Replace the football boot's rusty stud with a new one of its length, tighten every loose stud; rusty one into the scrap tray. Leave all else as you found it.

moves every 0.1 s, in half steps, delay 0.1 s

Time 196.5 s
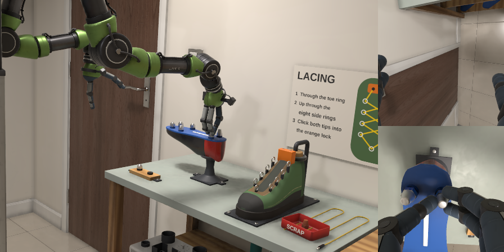C511 R524578646499600500443499418005t500488645i512510646m488510645e443512584 L420561706543585532432553449126t500575645i512426647m488426647e339513646

R496500498499474498500t500497500i500503500m500503500
R497500499499440498500t500497500i500505500m500505500
R497498499500404500500t500495500i500509501m500507501
R500496500503378501500t500494500i500510501m500506501
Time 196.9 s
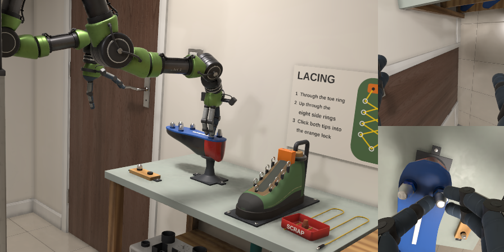C511 R523578646499600498465498406012t500483645i512513646m488513645e444511584 L420561706543585532432553449126t500575645i512426647m488426647e339513646

R500494500503366501500t500497500i500506500m500505501
R502496499503364501500i500502500
R500496500502362499500
R497496499500364500500
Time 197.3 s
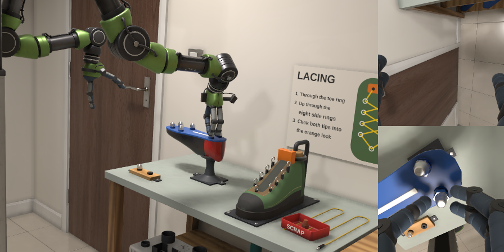C511 R524578645500600499544499410022t500479645i512520646m488518646e455506588 L420561706543585532432553449126t500575645i512426647m488426647e339513646

R496496500499364498500
R497496499498364497500
R496498498498362497500
R496498498498364497500
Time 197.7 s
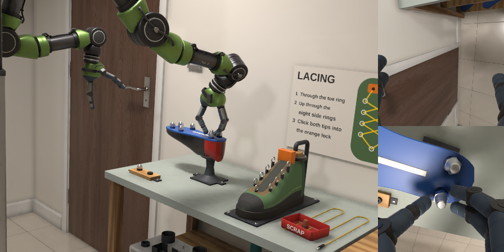C511 R524578645503600500596497474022t500479645i512520646m488519646e467495597 L420561706543585532432553449126t500575645i512426647m488426647e339513646

R496498498501364497500
R496498498501364497500
R496496498500362500500
R496496498498362501500
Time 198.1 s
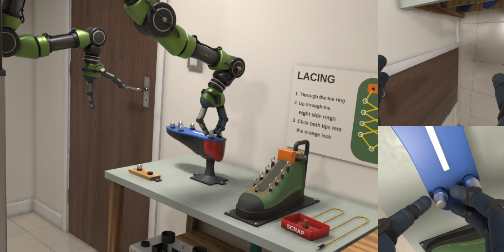C511 R524578645504600503583494555022t500479645i512519646m488519646e472487606 L420561706543585532432553449126t500575645i512426647m488426647e339513646

R499496498497364502500
R499498498494364501500
R499498498493364500500
R498498497494364499500
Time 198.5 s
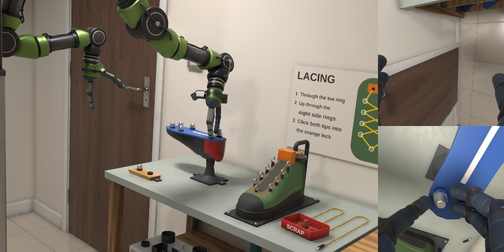C511 R524578645500600503514497599022t500479645i512519646m488519646e466491608 L420561706543585532432553449126t500575645i512426647m488426647e339513646

R498498497494364499500
R498498497496362498500
R499498498498362497500
R499498498501364497500
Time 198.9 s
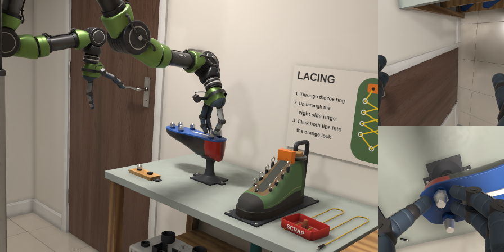C511 R524578645499600500435499576022t500479645i512519646m488519646e453502602 L420561706543585532432553449126t500575645i512426647m488426647e339513646

R499498498502364499500
R499498498502368499500
R499498498502374499500
R502498499501406497500
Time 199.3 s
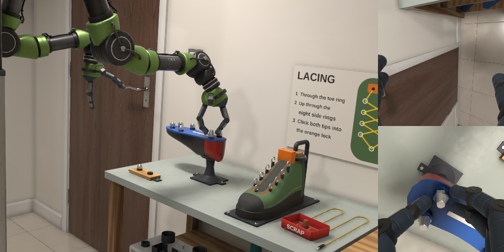C511 R524578646499600499400499502022t500479645i512519646m488519646e443510591 L420561706543585532432553449126t500575645i512426647m488426647e339513646

R502498499502448496500
hold
hold
hold
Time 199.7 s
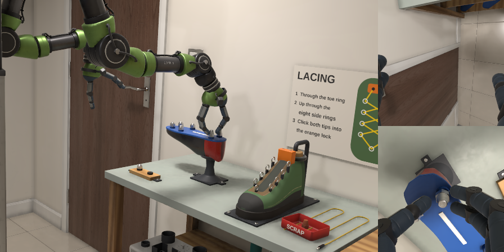C511 R524578646500600500404500470022t500479645i512519646m488519646e440512586 L420561706543585532432553449126t500575645i512426647m488426647e339513646

R499500498500502500500i500499500m500499500
R499502498498504501500t500504500i500496500m500496500
R499502498498506501500
R497502499500508500500t500504500i500495500m500496500
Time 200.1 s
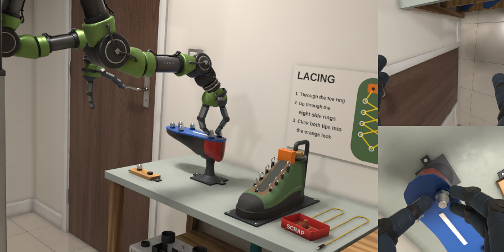C511 R524578646500600500404500472018t500481645i512517646m488517646e440512587 L420561706543585532432553449126t500575645i512426647m488426647e339513646

R497500499500516500500t500504500i500495500m500496500
R499498498500528500500t500504500i500495500m500496500
R499498498500550500500t500504500i500496500m500496500
R498498497500572500500t500501500i500499500m500501500
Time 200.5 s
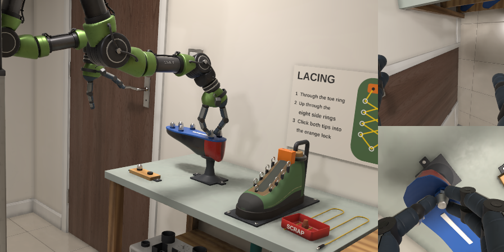C511 R524578645500600500401500484009t500486645i512513647m488512646e441511588 L420561706543585532432553449126t500575645i512426647m488426647e339513646

R498498497500598500500t500503499i500498499m500498499
R498500497500618500500t500504498i500497498
R499500498499630498500
R497498499499634498500t500505498i500497499m500497499
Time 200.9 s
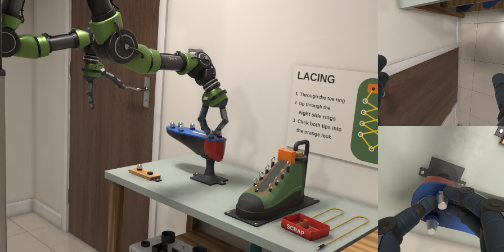C511 R524578645499600500410499544007t500487645i512511646m488512646e445508593 L420561706543585532432553449126t500575645i512426647m488426647e339513646

R496498498500634500500t500504499
R496498498501634502500m500497499
R498498497504634502500
R496498498506634501500
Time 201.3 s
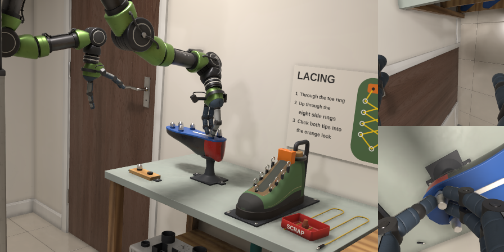C511 R524578645500600501472499596007t500487645i512511646m488511646e456499604 L420561706543585532432553449126t500575645i512426647m488426647e339513646

R496498498504634500500
R497498499504636500500
R497498499504636500500
R497500499504634500500
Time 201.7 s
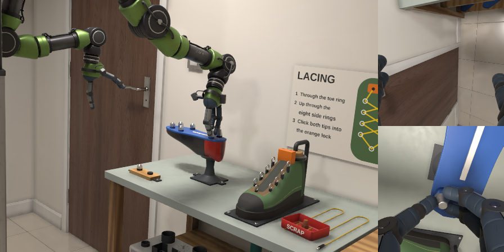C511 R523578645503600503552496585006t500487645i512511646m488511646e467489609 L420561706543585532432553449126t500575645i512426647m488426647e339513646

R497500499503634501500
R498500501501634502500
R498500501500636504500
R500500500501636506500
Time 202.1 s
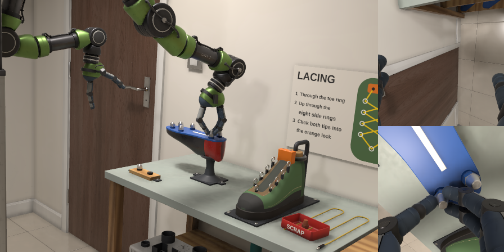C511 R523578645505600500598495520006t500487645i512510646m488511646e472488605 L420561706543585532432553449126t500575645i512426647m488426647e339513646

R500500500503636505500
R500500500505636504500t500505498i500496499m500496499
R500500500506636501500t500506498
R499500498506636501500t500507497i500495499m500495499
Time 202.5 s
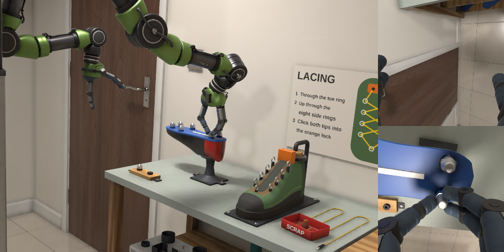C511 R523578646501600498580498441006t500487645i512510646m488510646e466496596 L420561706543585532432553449126t500575645i512426647m488426647e339513646

R499500498504636500500t500508496i500495498m500495498
R499500498503636498500t500509496i500494498
R499500498501636497500t500510496i500494498m500495498
R499500498502632496500
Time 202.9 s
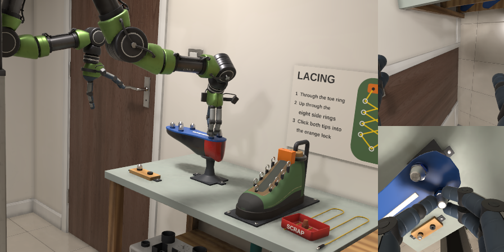C511 R524578646499600498510498401005t500487645i512510646m488509645e453507588 L420561706543585532432553449126t500575645i512426647m488426647e339513646

R500500500503612498500
R500500500505586497500
R498500501502552496500
hold
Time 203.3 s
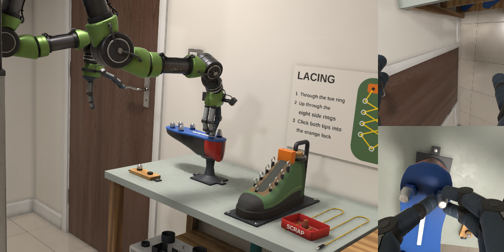C511 R524578646499600500448499415005t500487645i512510646m488509646e444511584 L420561706543585532432553449126t500575645i512426647m488426647e339513646

hold
hold
hold
R497498499500500500500
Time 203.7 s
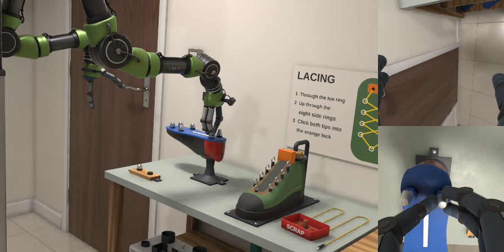C511 R524578646499600499443499418005t500488645i512510646m488509646e443512584 L420561706543585532432553449126t500575645i512426647m488426647e339513646

hold
hold
hold
R497500499502498499500t500506498i500496499m500497499
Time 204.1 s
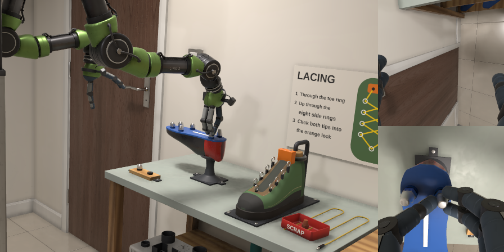C511 R524578646499600499443498418005t500488645i512510646m488509646e443512584 L420561706543585532432553449126t500575645i512426647m488426647e339513646

R497500499503494498500t500501500i500499500m500499500
R497500499503486498500t500499500i500501500m500501500
R497500499501472497500t500498500i500503500m500503500
R497498499502438499500t500497500i500505500m500504500
